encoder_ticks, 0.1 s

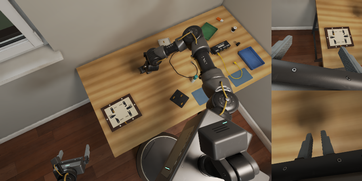R joints 84 52 -116 101 -52 -35 -18, 549 -427 84, 40 -21 -89, -46 -89 0, 20. L joints 93 64 -75 131 -62 -5 -66, 509 242 377, 50 -50 -71, -70 -71 0, 110. Torso joints 820. Base. Camera 260 101 1188, 20 -30 -93, -84 -55 -1
3000,2639,732,3196,1455,1650,1838,20,3106,2774,1200,3542,1348,1986,1299,110,820,0,0,2048

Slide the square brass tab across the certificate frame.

2989,2559,749,3226,1387,1604,1941,20,3106,2775,1200,3542,1348,1986,1298,110,820,0,0,2048
